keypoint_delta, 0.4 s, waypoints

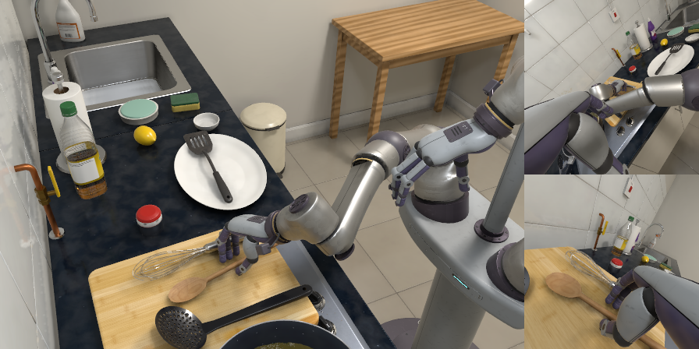R -69 822 712, -29 95 -9, -68 -14 72, 28, tips 17 30 136, 25 74 138, 6 74 137, -14 73 133. L 299 591 688, 0 100 0, 100 0 6, 106, tips 17 12 136, 28 -115 137, 5 -116 138, -18 -116 134. Camera 1810, -1 63 78, 100 1 0

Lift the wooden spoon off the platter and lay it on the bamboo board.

R501498500502501497496500503t500498501i500499500m500500500r500501500 L500500500
